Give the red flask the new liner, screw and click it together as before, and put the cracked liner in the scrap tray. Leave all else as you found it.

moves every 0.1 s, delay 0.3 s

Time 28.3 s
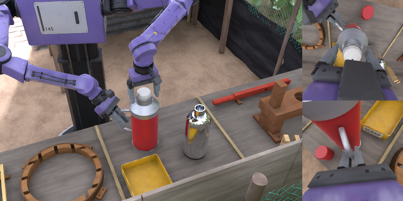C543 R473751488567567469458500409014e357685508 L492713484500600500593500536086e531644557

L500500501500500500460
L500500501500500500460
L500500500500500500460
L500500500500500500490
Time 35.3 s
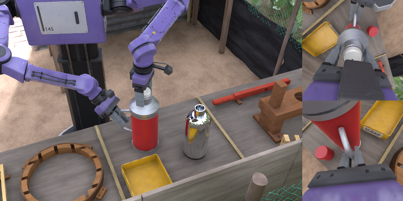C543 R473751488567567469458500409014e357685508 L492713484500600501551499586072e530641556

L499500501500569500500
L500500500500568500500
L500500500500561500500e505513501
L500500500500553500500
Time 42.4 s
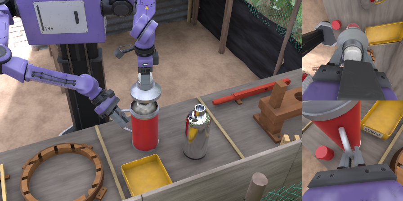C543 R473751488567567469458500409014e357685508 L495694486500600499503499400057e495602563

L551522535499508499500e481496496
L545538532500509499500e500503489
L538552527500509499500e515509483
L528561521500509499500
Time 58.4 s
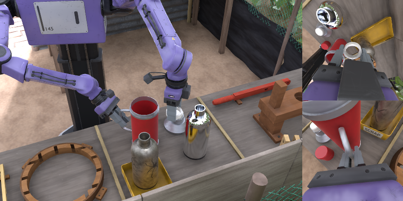C543 R473751488567567469458500409014e357685508 L522704457500600500468499405053e488623530

L538499527
L527500519
L515500511
hold
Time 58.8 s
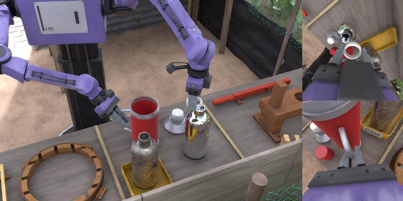C543 R473751488567567469458500409014e357685508 L539703468500600500468499405053e495621535

hold
L501499500
hold
hold
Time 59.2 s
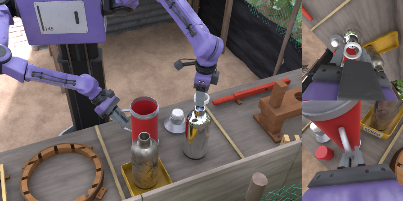C543 R473751488567567469458500409014e357685508 L542703471500600500468500405053e497620536

hold
L499506501
L498513502
L498526502
L498535502
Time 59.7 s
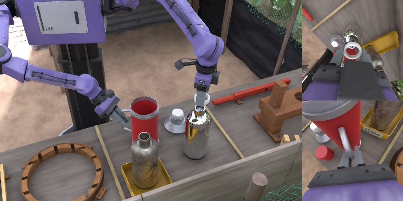C543 R473751488567567469458500409014e357685508 L543703471500600500468500405053e497621536

L499540501
L500539501
L500531500
L500523500
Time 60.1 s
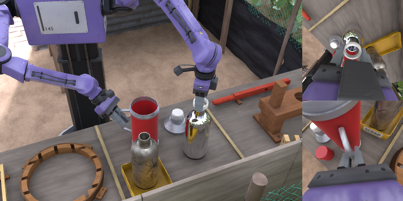C543 R473751488567567469458500409014e357685508 L542713472500600500468500405053e498623534

L499514500
L500508501
hold
hold
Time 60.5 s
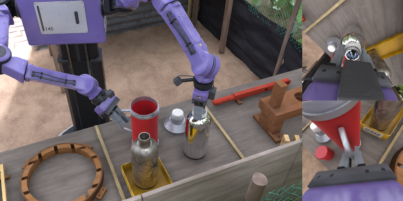C543 R473751488567567469458500409014e357685508 L542722472500600500468500405053e499627532

L500501500
L500501500500500500525
hold
hold
hold
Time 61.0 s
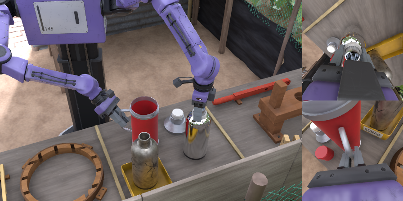C543 R473751488567567469458500409014e357685508 L542723472500600500468500405053e499627532

hold
hold
L500496500
L500493500
L500490500
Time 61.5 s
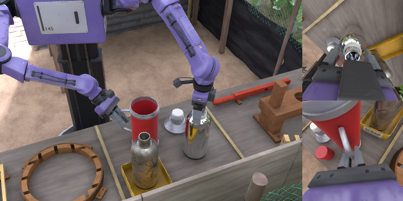C543 R473751488567567469458500409014e357685508 L542723472500600500468500405078e499627531

L500489500
L500491500
L500494500
hold
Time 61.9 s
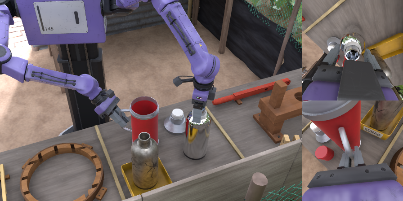C543 R473751488567567469458500409014e357685508 L542720472500600500468500405078e499626532

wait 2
L500499500500500500460
L500499500500500500460
L500500500500500500460
L500500500500500500482
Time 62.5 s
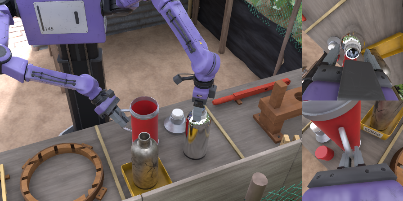C543 R473751488567567469458500409014e357685508 L542719472500600500468500405078e498626533

hold
hold
hold
hold
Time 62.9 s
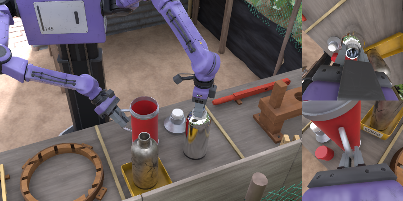C543 R473751488567567469458500409014e357685508 L542719472500600500468500405039e499626533

L500494500
L500485500
L499469500
L499453501
L497439501
L495431502
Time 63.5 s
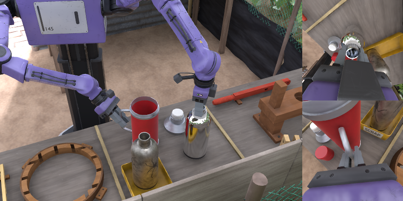C543 R473751488568567469458500409014e357685508 L542716472500600500468500405039e498624533

L492427502
L488426503
L482427504
L476429505
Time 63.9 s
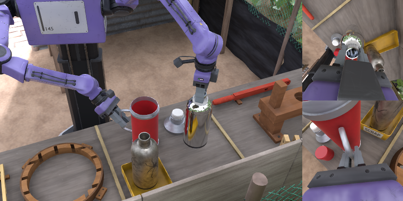C543 R473751488567567469458500409014e357685508 L541696472499600500468500405039e496617539

L468434507
L459440509
L449451512
L440462514
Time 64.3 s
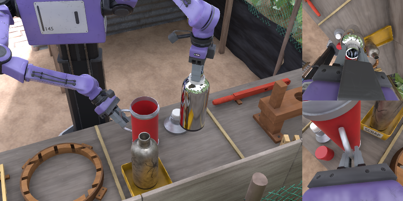C543 R473751488567567469458500409014e357685508 L534673474500600500468500405039e490610545

L434476516
L430487517
L432495517
L437498516
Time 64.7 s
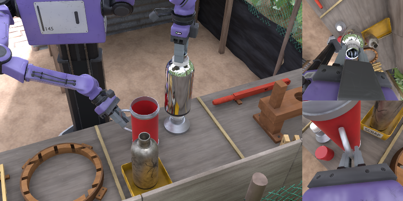C543 R473751488567567469458500409014e357685508 L517660478500600500468500405039e480602553

L450500513
L464500509
L479500505
hold
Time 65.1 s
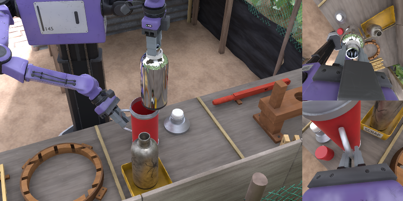C543 R473751488567567469458500409014e357685508 L497659483500600500468500405039e467598562

hold
hold
hold
L499505500
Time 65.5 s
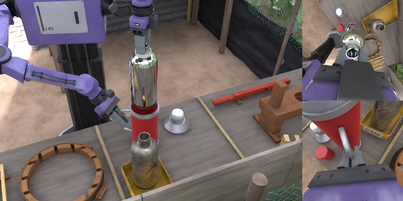C543 R473751488567567469458500409014e357685508 L492659484500600500468500405039e465597563

L499512500
L499520500
L499524500
L499530501
L499536501
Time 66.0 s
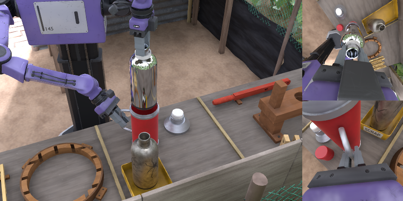C543 R473751488567567469458500409014e357685508 L492662484500600500468500405039e464597563

L500546501
L500555501
L500561501
L499563501
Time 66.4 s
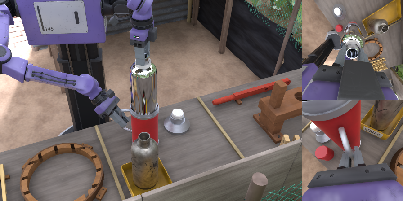C543 R473751488567567469458500409014e357685508 L492674484500600499468499405039e464598561

L499564501
L499563501
L499558501
L500550501
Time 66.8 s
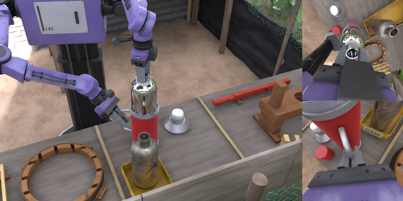C543 R473751488567567469458500409014e357685508 L492694484500600499468499405039e464600554

L500537501
L500526501
L499515501
L499508501
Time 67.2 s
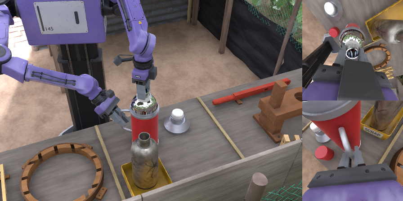C543 R473751488568567469458500409014e357685508 L492711484500600500468500405039e466605546

hold
hold
hold
L500500500500500500539
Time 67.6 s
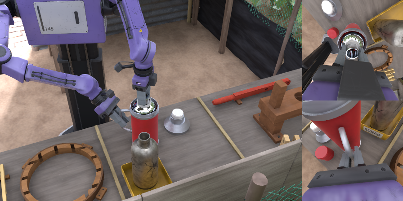C543 R473751488568567469458500409014e357685508 L492715484500600500468500405039e467606544

hold
hold
hold
hold
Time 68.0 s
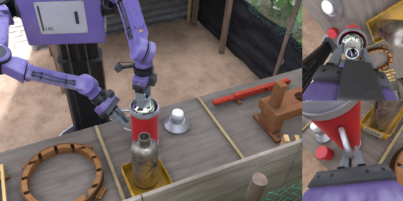C543 R473751488567567469458500409014e357685508 L491715484500600500468500405078e467606543

hold
L500495501500498500500
L500489501500495500500
L501481501500491500500
L504475503500487500500
L511476508500482500500
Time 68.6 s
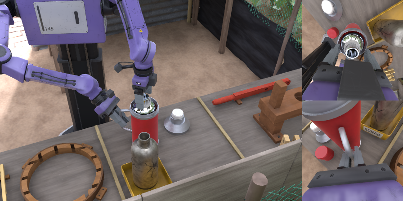C543 R473751488567567469458500409014e357685508 L491714484500600500469500405078e467606544

L520482515500479500500
L528490521500477500500
L534496524500477500500
L538500527500476500500
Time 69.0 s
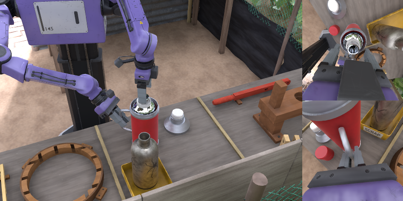C543 R473751488567567469458500409014e357685508 L494707486500600500486500401078e465604548

L540504529500476500500
L539508529500476500500
L537512527500476500508
L532517524501476500500
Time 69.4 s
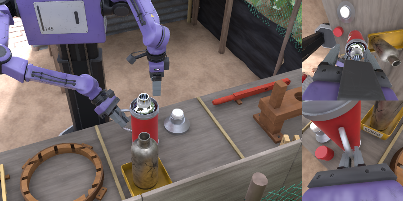C543 R473751488567567469458500409014e357685508 L506707494500600500513500401078e467602550

L528522521501476499500
L524527518501476499500
L520531515500476499500
L517534513500476500500
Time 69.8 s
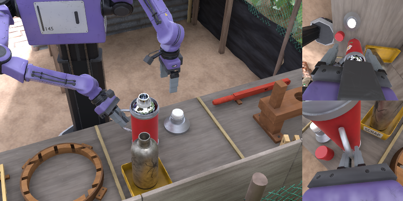C543 R473751488567567469458500409014e357685508 L517712502499600500538500408086e471603548

L514537511500476500500
L511540509500477500500
L509543507500476499500
L507545505500476499500
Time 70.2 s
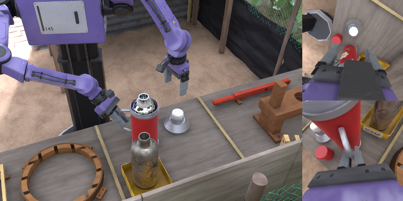C543 R473751488567567469458500409014e357685508 L523722506500600500562500421086e476608543

L505546504500476499500
L503545503500478500500
L502542502499480500500
L501534501499484500500
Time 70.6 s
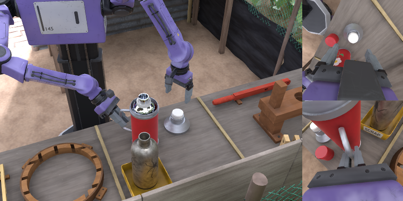C543 R473751488568567469458500409014e357685508 L526736508500600500580500440086e482615535

L500525501499488500500
L500514500
L500507500
L500502500500499499500
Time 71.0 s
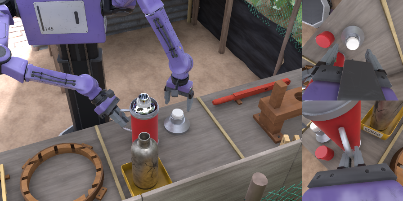C543 R473751488568567469458500409014e357685508 L526748509500600500590500457086e487622530

hold
hold
hold
L500504500
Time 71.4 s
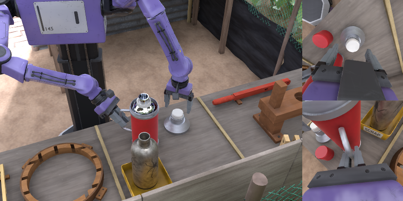C543 R473751488568567469458500409014e357685508 L526750509500600500592500460086e487623529

L500510500
L500521500
L500530500
L500533500
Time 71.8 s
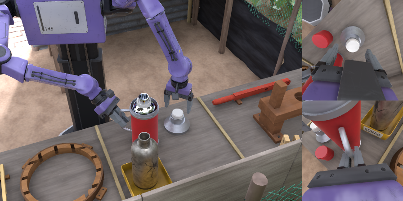C543 R473751488568567469458500409014e357685508 L526751508501600500591499460086e487624529

L501530500
L500523500
L500516500
L499509500
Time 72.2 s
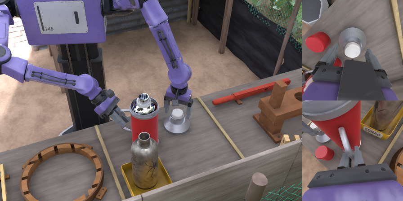C543 R473751488568567469458500409014e357685508 L526762508500600500592500460086e492631526

L500505500
hold
L500501500
hold
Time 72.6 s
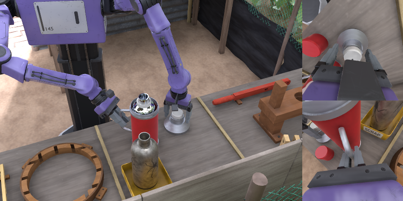C543 R473751488568567469458500409014e357685508 L526765508501600500591500460086e494634525

L500500500500500500460
L500500500500500500460
L500500500500500500460
L500500500500500500490
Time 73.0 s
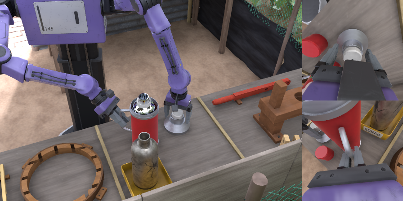C543 R473751488568567469458500409014e357685508 L526765508501600500591499460065e494634525

L500500500500500500490
L500500500500500500490
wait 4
L500493500
L500484500
L500468500
L500454500
L499440499
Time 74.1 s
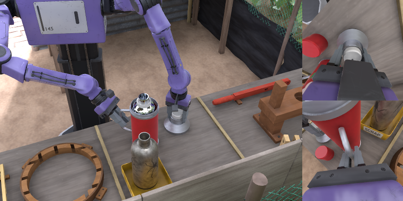C543 R473751488568567469458500409014e357685508 L526764508501600500591499460057e493633525

L498432499
L496428498
L494426496
L492426494e457468526
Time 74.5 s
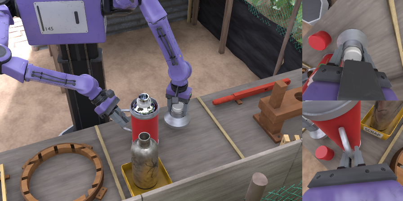C543 R473751488568567469458500409014e357685508 L526750508501600499591499459057e485621530

L489426492e457472527
L485427490e458477527
L480429486
L473433481
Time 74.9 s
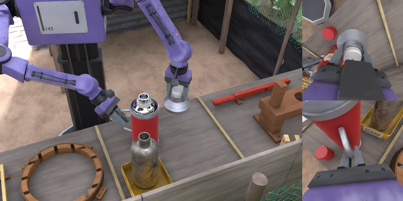C543 R473751488567567469458500409014e357685508 L524726507501600499591499460057e472610539

L465440476
L456452469
L449466464e477497513
L446482461e488498508
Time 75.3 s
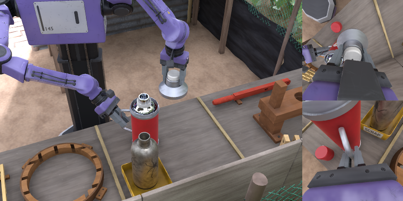C543 R473751488567567469458500409014e357685508 L517704502501600500592499460057e459604547

L447494462e496499504
L457501469500500501500
L468503478
L482502487
